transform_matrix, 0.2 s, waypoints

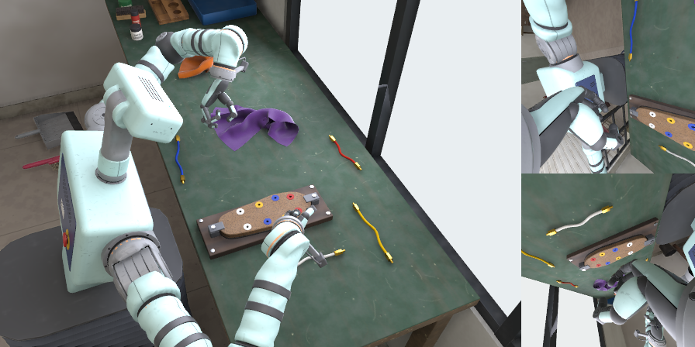R 503 -215 203, 85 52 -11, -42 53 -74, 15, tips 14 20 91, 14 58 91, 5 37 62. L 412 77 243, 12 -74 -66, 89 -22 41, 14, tips 14 -20 91, 14 -59 91, 5 -37 63. Base. Camera 149 -820 1084, 25 62 -74, 93 -38 0
right matrix: 0.326 -0.419 0.848 0.503 -0.672 0.528 0.519 -0.215 -0.665 -0.739 -0.109 0.203; gripper: 0.015; thumb: 0.014 0.020 0.091; index: 0.014 0.058 0.091; middle: 0.005 0.037 0.062
left matrix: 0.450 0.886 0.116 0.412 0.634 -0.225 -0.740 0.077 -0.629 0.407 -0.663 0.243; gripper: 0.014; thumb: 0.014 -0.020 0.091; index: 0.014 -0.059 0.091; middle: 0.005 -0.037 0.063
base: 0.000 0.000 0.000

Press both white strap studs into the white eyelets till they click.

right matrix: 0.073 -0.518 0.852 0.503 -0.649 0.624 0.435 -0.215 -0.757 -0.585 -0.291 0.176; index: 0.014 0.058 0.092
left matrix: 0.294 0.952 0.085 0.410 0.713 -0.159 -0.683 0.068 -0.636 0.262 -0.726 0.238; gripper: 0.015; index: 0.014 -0.059 0.092
